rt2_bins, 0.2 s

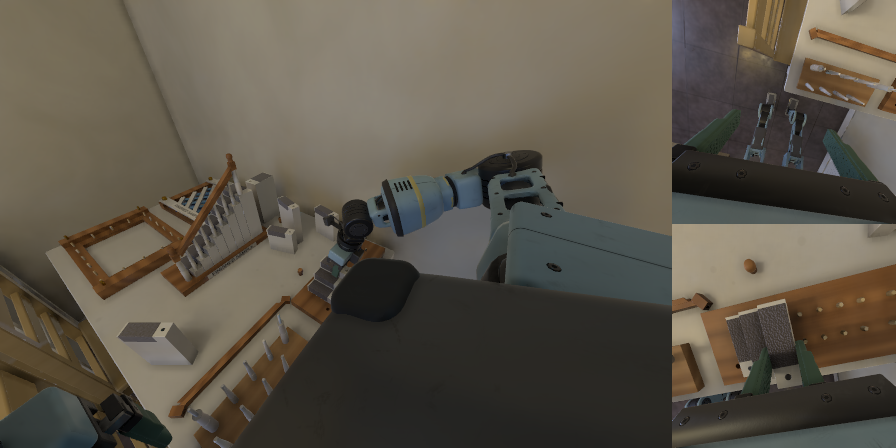R 382 -451 89, 22 0 -98, -2 -100 -1, 31. L 320 47 302, 0 0 -100, 2 -100 0, 110. Base. Head -57 38. Camera 146 -72 607, 43 -66 -62, -84 -55 0

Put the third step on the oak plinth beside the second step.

0 128 128 128 128 128 128 158 128 128 128 128 128 128 0 128 128 128 128 128
